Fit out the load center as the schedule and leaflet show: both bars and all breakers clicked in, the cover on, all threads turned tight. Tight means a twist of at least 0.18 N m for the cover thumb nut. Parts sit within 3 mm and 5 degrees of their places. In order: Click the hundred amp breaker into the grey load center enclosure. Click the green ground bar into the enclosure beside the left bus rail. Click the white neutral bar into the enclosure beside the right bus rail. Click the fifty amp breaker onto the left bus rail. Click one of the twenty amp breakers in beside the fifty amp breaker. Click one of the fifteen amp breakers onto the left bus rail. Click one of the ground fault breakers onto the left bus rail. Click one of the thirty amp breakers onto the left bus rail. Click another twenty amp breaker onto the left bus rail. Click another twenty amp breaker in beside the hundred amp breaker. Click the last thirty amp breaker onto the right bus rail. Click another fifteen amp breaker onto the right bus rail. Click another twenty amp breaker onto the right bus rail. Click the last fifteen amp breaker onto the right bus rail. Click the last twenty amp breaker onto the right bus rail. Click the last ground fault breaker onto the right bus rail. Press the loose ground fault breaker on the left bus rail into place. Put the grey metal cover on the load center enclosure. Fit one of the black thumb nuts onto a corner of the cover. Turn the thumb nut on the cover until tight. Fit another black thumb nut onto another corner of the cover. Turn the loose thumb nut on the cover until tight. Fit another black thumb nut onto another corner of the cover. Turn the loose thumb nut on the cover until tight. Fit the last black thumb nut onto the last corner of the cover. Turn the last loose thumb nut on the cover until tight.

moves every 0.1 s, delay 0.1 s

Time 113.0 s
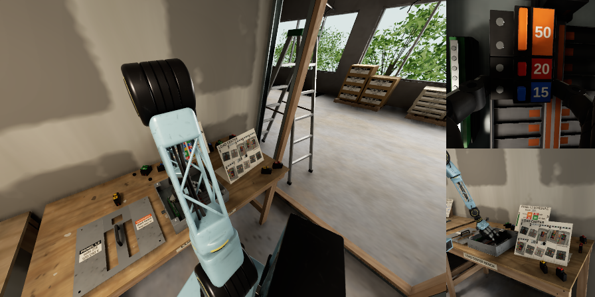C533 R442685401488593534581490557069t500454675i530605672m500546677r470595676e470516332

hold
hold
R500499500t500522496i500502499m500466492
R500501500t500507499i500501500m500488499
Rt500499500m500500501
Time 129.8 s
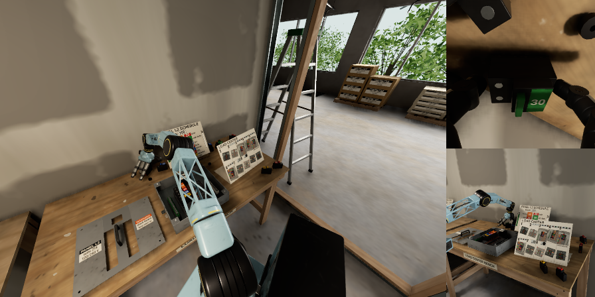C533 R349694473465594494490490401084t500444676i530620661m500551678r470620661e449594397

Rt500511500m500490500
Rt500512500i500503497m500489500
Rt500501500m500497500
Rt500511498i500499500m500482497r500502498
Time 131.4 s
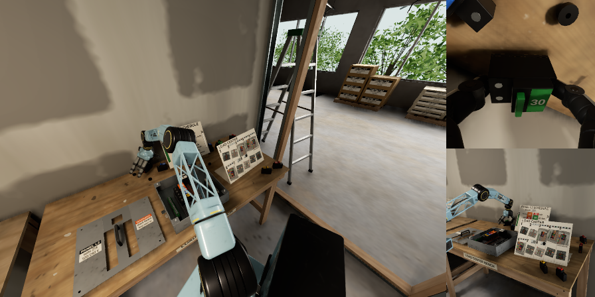C533 R352684471464593502471491405069t500452676i530601674m500545678r470607671e453582394

R518477482500535500500i500496502
R519479481499537499500
R520483482499538499500
R518485483500537499500i500497501r500499500
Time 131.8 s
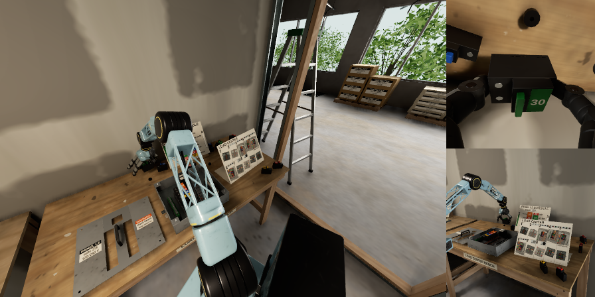C533 R360676464469593518428490431069t500452676i530598675m500545678r470607671e454559381

R517486484500536499500
R516486484500536499500r500498501
R516487485500536499500i500499500r500495502
R515488485500536498500
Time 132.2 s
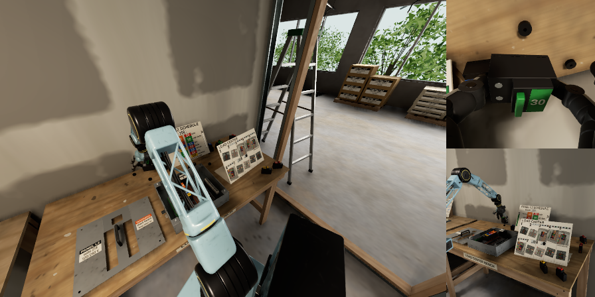C533 R367670458481593531404489476069t500452676i530595676m500545678r470605672e445546362

R515488485500537498500r500495502
R515489485500539498500r500494503
R515487484500541498500
R516487484500544498500
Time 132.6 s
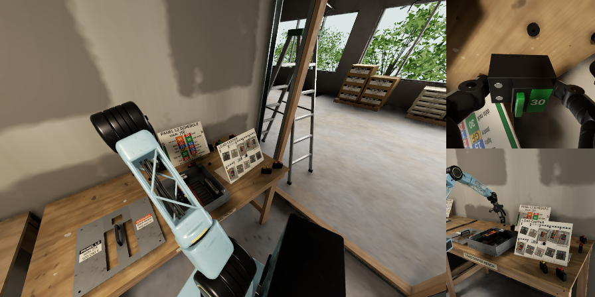C533 R375666452500593535405489529069t500452676i530594676m500545678r470598675e433543347

R518487483500546499500
R520488482499548499500
R520487482499548498500
R521488482499548498500
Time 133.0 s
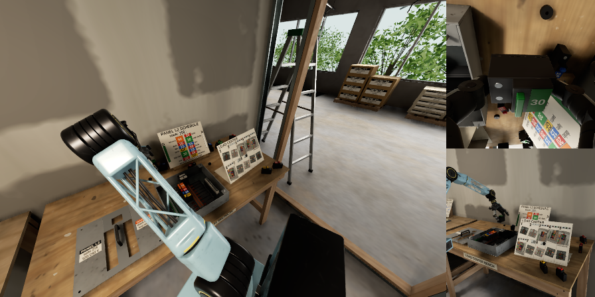C533 R383660445521594527443489582069t500452676i530594676m500545678r470595676e423545337

R522488481499549498500
R524488480499549499500e489512500
R525489480499549499500
R527490478498548499500
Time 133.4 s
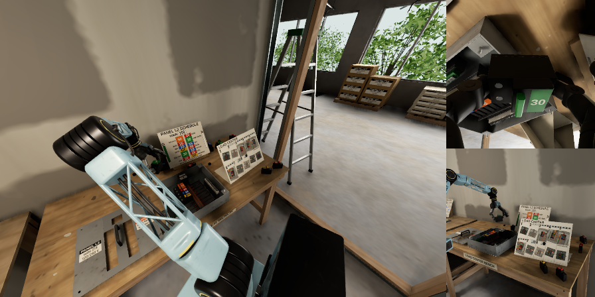C533 R393656436534594507509489599069t500452676i530594676m500545678r470595676e418549335

R531489476498548499500
R536489473498549499500
R540490467499539499500
R546491461499522500500
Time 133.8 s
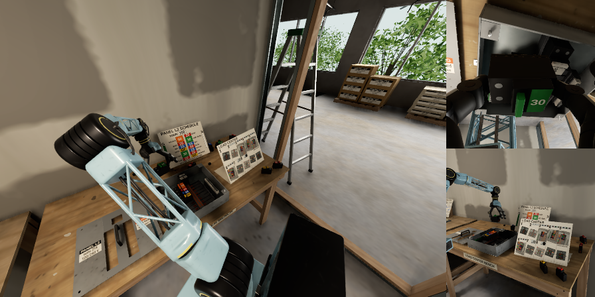C533 R406651426530594483570490571069t500452676i530594676m500545678r470595676e420548335

R550493457499508500500e522465470
R552495456
R551501456
R551507456
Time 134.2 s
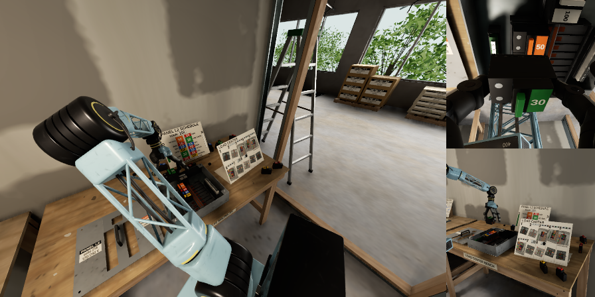C533 R427650409527594480579490561069t500452676i530594676m500545678r470595676e429534324

R550515457
R546526461
R538539467
R528550476499499499500
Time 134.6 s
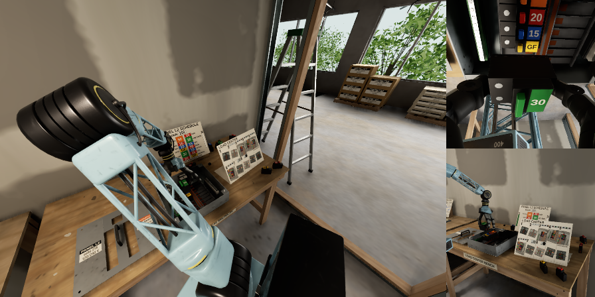C533 R446658392527594480578491561069t500452676i530594676m500545678r470595676e440524315

R517551486
R507543494
R502527498
R500512499
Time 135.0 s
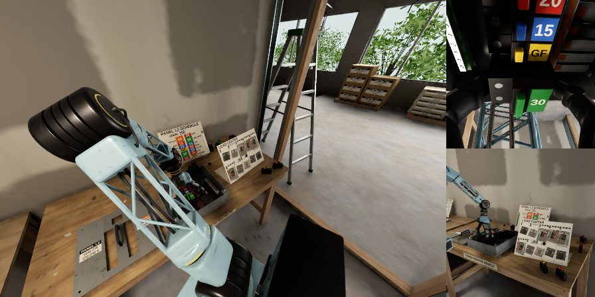C533 R453678387528593479578491562069t500452676i530594676m500545678r470595676e434529320

hold
hold
R498500502
R496502503
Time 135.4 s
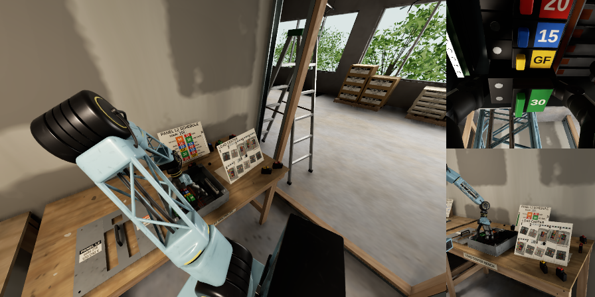C533 R453679387528594479578491562069t500452676i530594676m500545678r470595676e433531322

R496505504
R497507503
R499508502
R500509501
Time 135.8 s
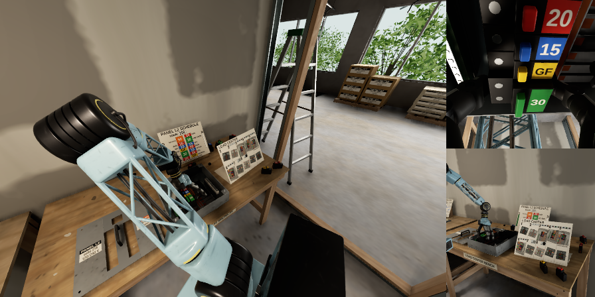C533 R451682388528594479578491562069t500453676i530594676m500545678r470595676e431533323

R500510500
R500510500
R500509500
R500512500
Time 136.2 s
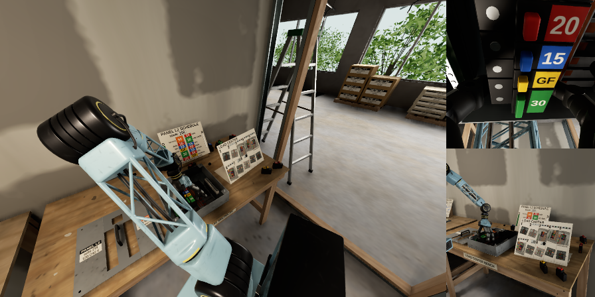C533 R451685389528594479578490562069t500453676i530594676m500545677r470595676e429534326

hold
hold
R500502501
R500496500
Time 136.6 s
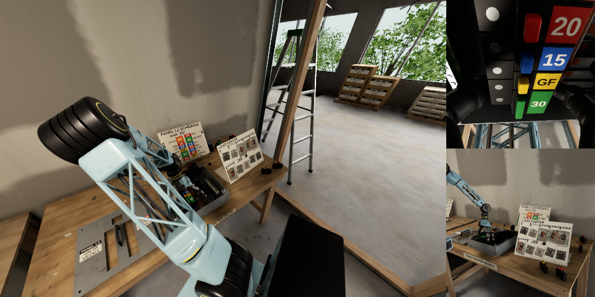C533 R451685389528594479578490562069t500453675i530594676m500545677r470595676e429535326

R500495500e500499496
hold
hold
R500499500t500523496m500467492r500499500
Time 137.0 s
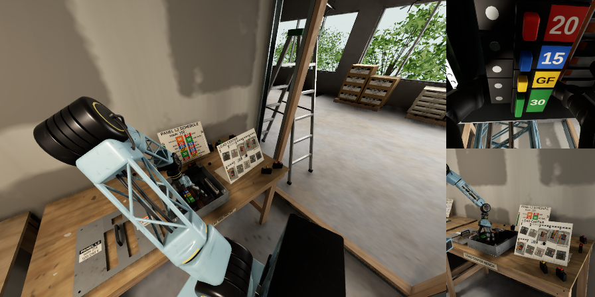C533 R452684388529594479577490562069t500452676i530594676m500545678r470595676e429535324

R500501500t500508499m500488499r500499500
Rt500499500m500500501r500501500
R499499500m500501500r500501500
R500497501t500499500
R500495502m500500499
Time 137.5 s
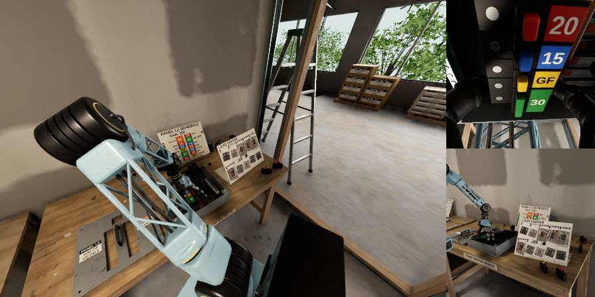C533 R451684388528594479578490562074t500450676i530594676m500547678r470596676e429535324

R499490504t500497500m500501500
R498484505t500494500i500510495m500508500r500509495
R495475507t500489499i500517491m500511500r500517490
R496467510500498500500t500486500i500517491m500513500r500517490
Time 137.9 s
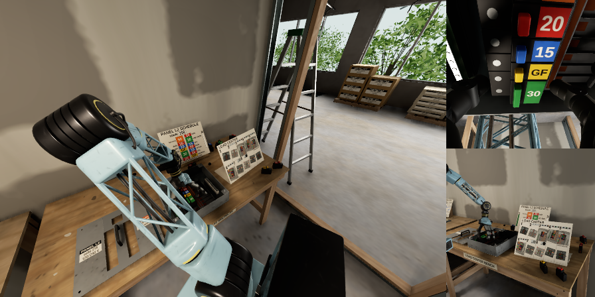C533 R451679390528594479578490562081t500446676i530599674m500551678r470600674e430533323

R512464516500492500500t500489500i500516489r500516489
R533467522501486501500t500495500i500514490r500514490
R550478525501482502500i500511491r500511492
R559489525502480502500i500507494
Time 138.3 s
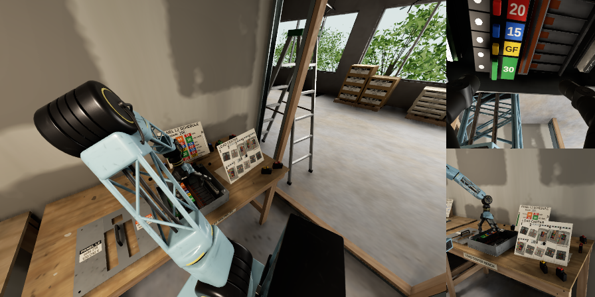C533 R458666398529594484569491572104t500434676i530620661m500561678r470620661e439526320

R562498522502479502500i500503497m500501500r500502498
R562502520502477502500r500502498
R561504519502477502500
R557505518502477502500
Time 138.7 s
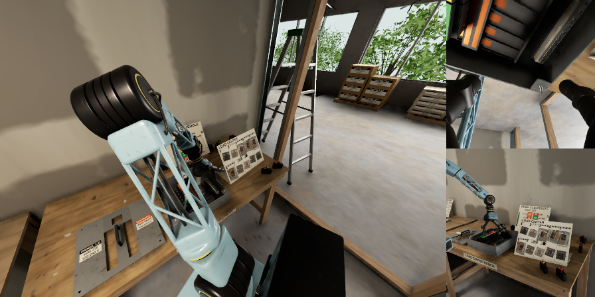C533 R483665407529596495544492589103t500436676i530624657m500562678r470622659e453520325

R553505517502478502500
R548505516502479502500e521497512
R545504516502480502500e513501513
R542504516501480502500e512502515
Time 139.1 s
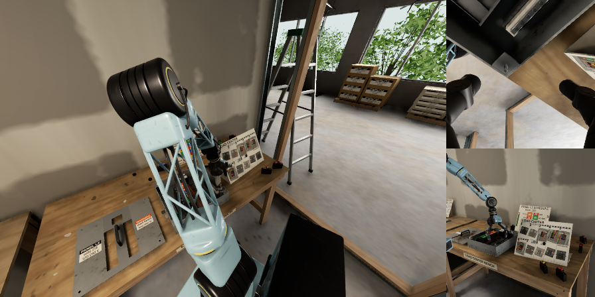C533 R504667414525597505515491598103t500436676i530624657m500562678r470623659e465517331

R542504516501481503500e516502518
R541504517501481503500e519503519
R540503518501481502500e521503520
R539503518500481502500e523504521
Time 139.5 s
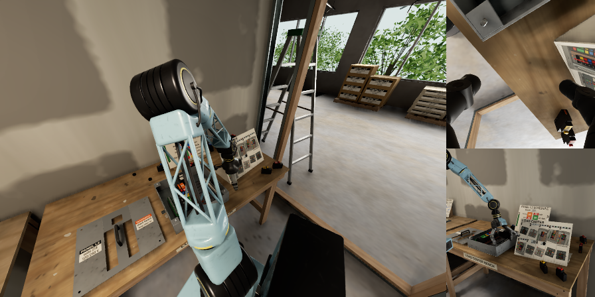C533 R521668421519597512488491599103t500436676i530624657m500562678r470623659e471518339

R539503519500481503500e525505523
R539504519500481503500e525507524
R540504521500480503500e524510527
R540504521500480502500e522513528
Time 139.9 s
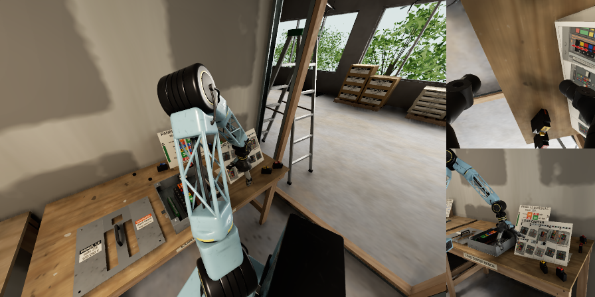C533 R537670429512598515462491592103t500436676i530624657m500562678r470623659e481521348

R538503522500481502500e525512527
R535503521499482502500e531511524
R535503521499482502500e535512522
R537504523499481502500e537514522
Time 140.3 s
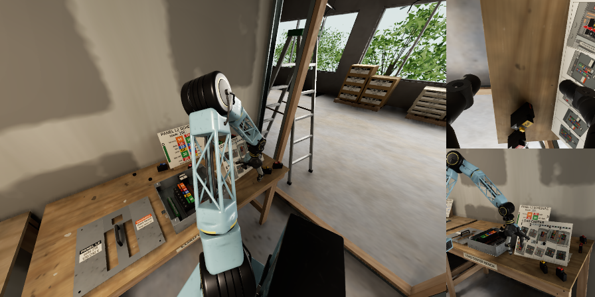C533 R552671438505599515438491578103t500436676i530624657m500562678r470623659e491526360

R540504527499480503500e539518526
R544504531499478503500e541522528
R548505535498476502500
R551505539498475502500
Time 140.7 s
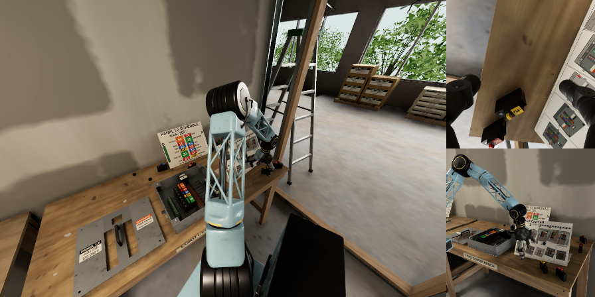C533 R569673449497599513418490556103t500436676i530624657m500562678r470623659e506533370

R551505541498475502500
R551506541498476502500
R547506538498479501500e542545527
R544505536499482500500e538546524
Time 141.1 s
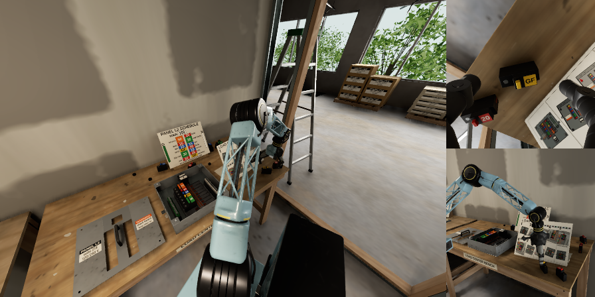C533 R589675466491599506404490525103t500436676i530624657m500562678r470623659e526549383

R540505533499484500500e535546520
R536504529499487500500e533544516
R532504526500489500500e533542512
R529504525500490500500e536542507
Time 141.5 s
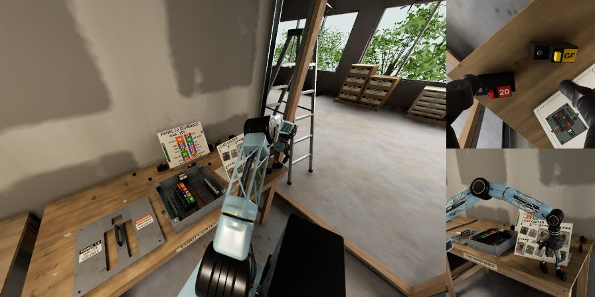C533 R605677478489599501401489504103t500436676i530624657m500562678r470623659e541569392

R525507521500492500500e533541505
R520509517500494500500
R510507510
R502503504501499499500
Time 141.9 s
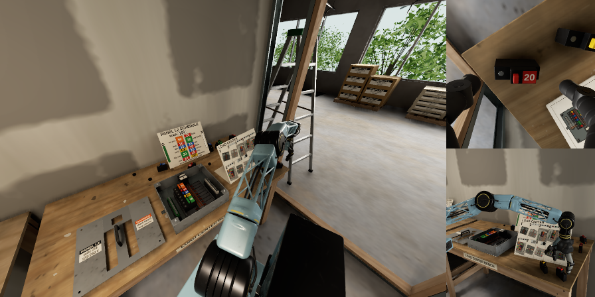C533 R615680486489599499401489492103t500436676i530624657m500562678r470623659e555587395

hold
R499499499
R500501500t500502500m500498500r500502498
R500510500t500505500m500495500
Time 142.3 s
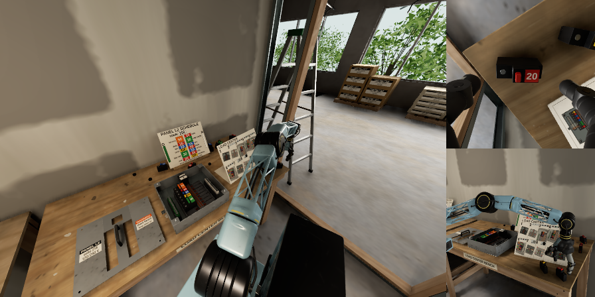C533 R615680487490599499401490492103t500436676i530624657m500562678r470623659e555588396

R499521500
R499528500m500495500
R498527500500501500500m500495500
R498521500t500502500
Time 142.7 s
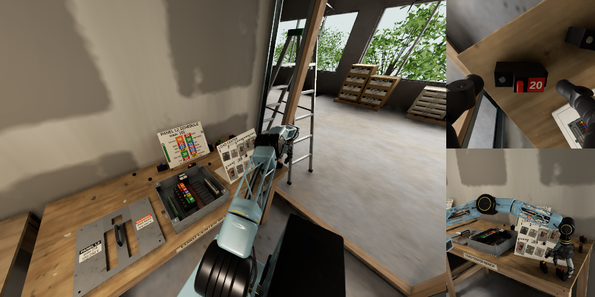C533 R615689487490599499401490492094t500440676i530624657m500557678r470622660e556591396

R498514500t500503500
R499507500t500503500
Rt500499500m500499500
Rt500504501i500498502m500490500r500502498
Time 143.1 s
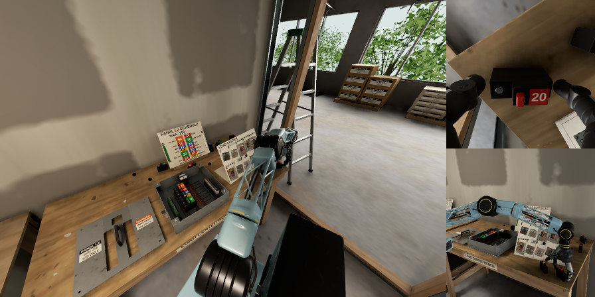C533 R614694487490599499401490493089t500442676i530624657m500554678r470622660e556594397

Rt500501500i500501500m500499500r500503497
Rt500504500m500499500
Rt500506500m500499500
Rt500509500m500494500
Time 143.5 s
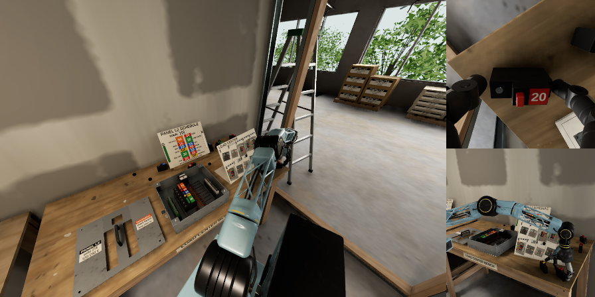C533 R614694487490599499401490493083t500444676i530625657m500551678r470621660e556594397

Rt500511500m500491500
Rt500512500m500489500
Rt500504499i500499501m500493499r500503497
Rt500513498i500496504m500477496r500500499
Rt500523495i500493506m500462490r500497503
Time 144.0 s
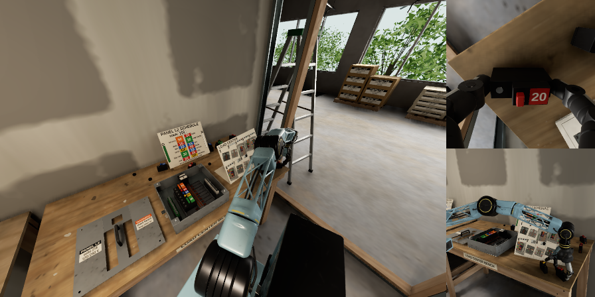C533 R614694487490599499401490493072t500451676i530625657m500547678r470621660e556594397

Rt500528494i500492507m500457487r500494505
Rt500530493i500490508m500456486r500494505
Ri500493505r500493505
Ri500494504r500494504
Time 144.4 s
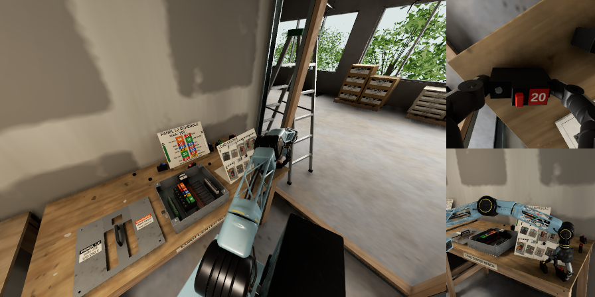C533 R614694487490599499401490493069t500452676i530615665m500545678r470615665e556594397

Ri500496503r500496503
R499497499i500495503r500495503
R498483498500501500500
R494468496500503500500i500498501r500498501
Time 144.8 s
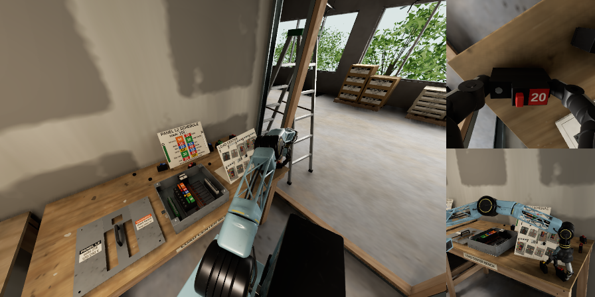C533 R614694487490599499401490493069t500452676i530609670m500545678r470609670e556594397

R484459489500508500500i500497502r500497501e477458494
R474460481500512500500i500496502r500496502e466446491
R467464476500514500500
R463469472499516500500i500498501r500495503
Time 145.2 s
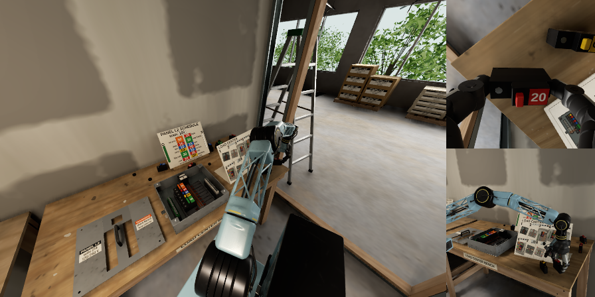C533 R608681483490599501401490503069t500452676i530604672m500545678r470603672e547578395

R458475470499518500500i500498501
R452479467499520500500
R448481463499522500500e453450474
R447482461499525501500i500498501e451454472
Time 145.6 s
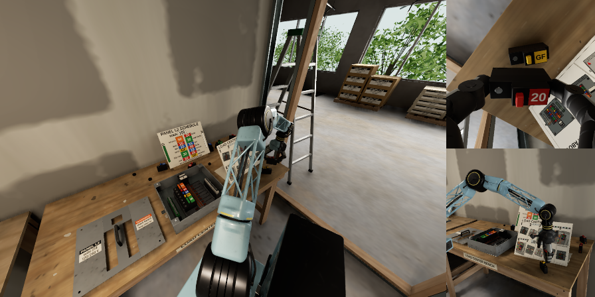C533 R592670471490599504405490528069t500452676i530601674m500545678r470599675e531554386

R445485462499526501500
R445487462499527500500
R445489461499527500500
R447490462499527501500
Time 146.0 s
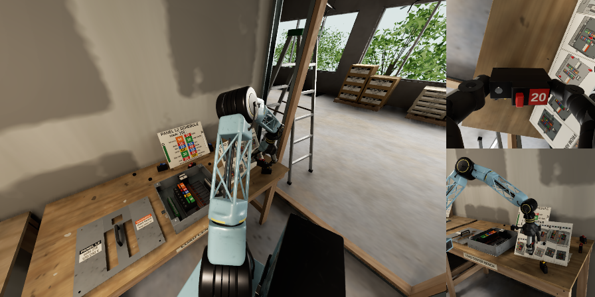C533 R570664455492599508421489561069t500452676i530599675m500545678r470598675e512536373

R449492464498526501500
R452495467498525500500
R452497468499525500500e475479464
R454497468499524500500e484479462
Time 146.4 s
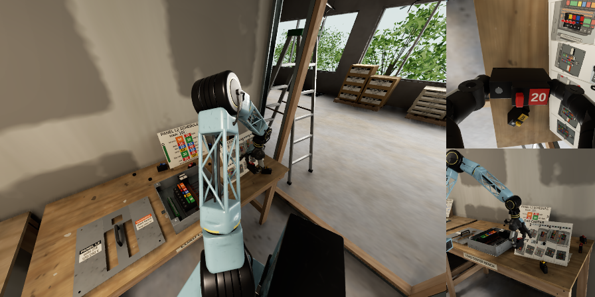C533 R549661441495599510449489586069t500452676i530599675m500545678r470598675e497524358

R458498469499522501500e489481463
R459499471499521500500e491484466
R459501472499521500500e491486469
R459501472499521500500e493487470
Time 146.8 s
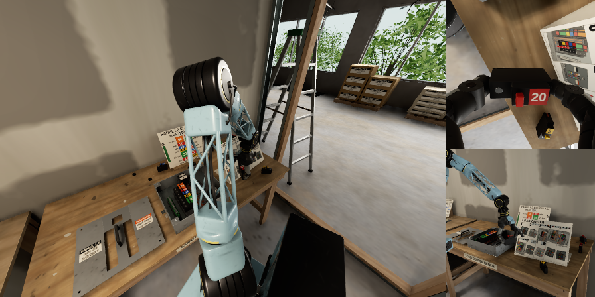C533 R531660428498599511480489597069t500452676i530599675m500545678r470598675e491516342

R461503472499521501500
R462504473500520500500
R462504474500519500500e494493475
R461504474500519500500e495494477
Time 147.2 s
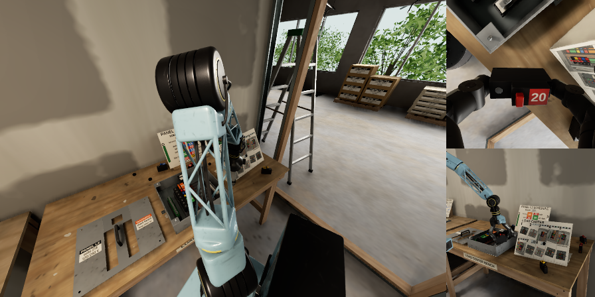C533 R515662416501599511510489599069t500452676i530599675m500545678r470598675e487512331

R463505474499519501500
R462507473499518501500
R461508473499518500500
R461507473500517500500e493497484
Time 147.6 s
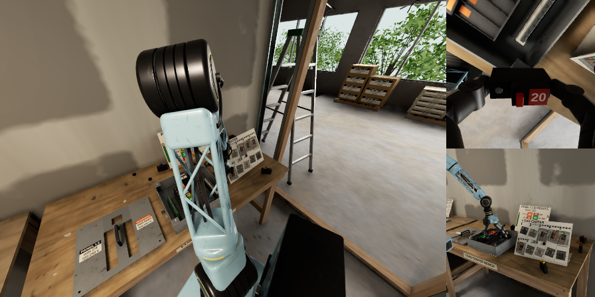C533 R499664406504599510536489593069t500452676i530599675m500545678r470598675e484509322

R460508473500517500500e494497485
R460508472499517501500
R459508471499517501500
R458508471500516500500
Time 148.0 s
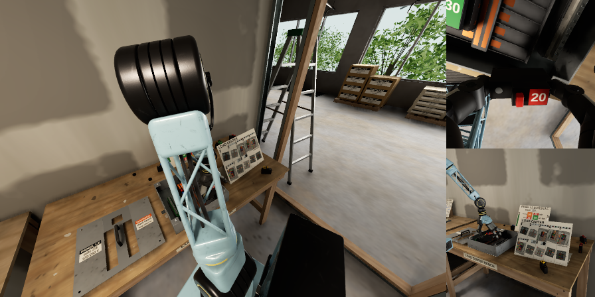C533 R483667395506599509558489581069t500452676i530599675m500545678r470598675e480509316

R456511468500516500500
R454513467499516501500
R464518475499513501500
R480523486500508500500
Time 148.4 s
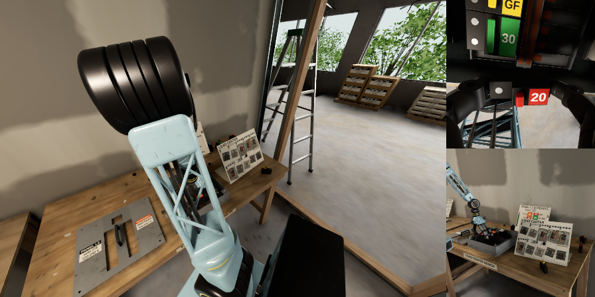C533 R465672382508599507575489565069t500452676i530599675m500545678r470598675e472509310

R492518495
R498508499500501501500
hold
R501499500
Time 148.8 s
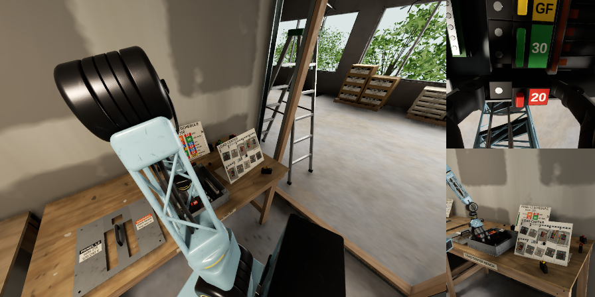C533 R459679378509599507580489560069t500452676i530599675m500545678r470598675e464512312

hold
R497501503
R494503507499500501500
R493506508
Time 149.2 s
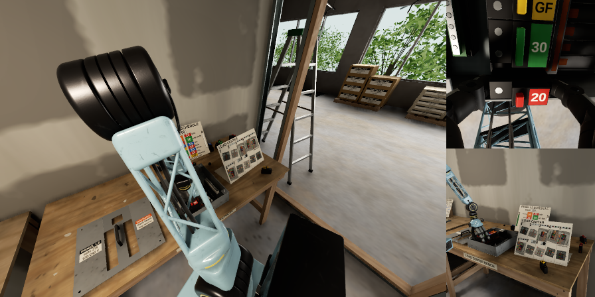C533 R459679378508599507580489559069t500452676i530599675m500545678r470598675e464512313

R496508505
R499509502
R500509501
R500510500
